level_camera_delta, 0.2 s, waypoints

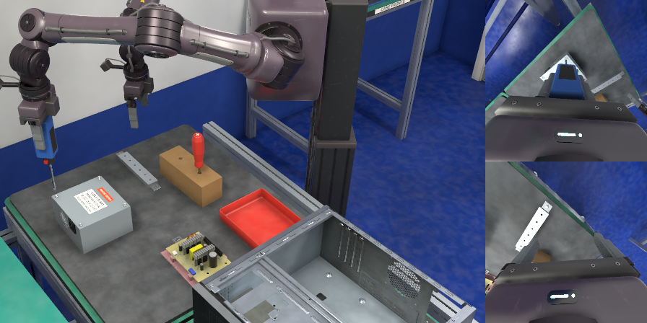R -281 1060 1612, 0 100 0, 12 0 99, 110. L -453 915 1274, -1 100 0, 12 0 99, 42. Base. Camera 1183, 1 61 79, 100 -2 0

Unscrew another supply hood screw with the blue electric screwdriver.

R500500500 L500499500500500500490
